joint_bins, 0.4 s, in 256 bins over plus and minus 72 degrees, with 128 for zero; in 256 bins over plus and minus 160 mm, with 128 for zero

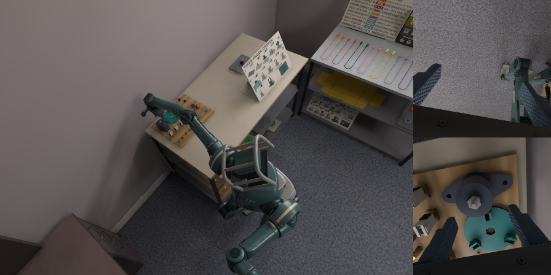R joints 19 108 -53 32 -55 89 -82, 122 -816 108, -2 0 -100, 22 -98 0, 72. L joints 104 -7 62 101 69 115 78, 314 474 239, 0 0 -100, 0 -100 0, 110. Torso joints 236. Base. Camera 378 333 1548, -23 -47 -85, -75 64 -15

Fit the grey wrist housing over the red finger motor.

124 125 133 126 127 128 128 167 128 128 128 128 128 128 128 255 128 128 128 128
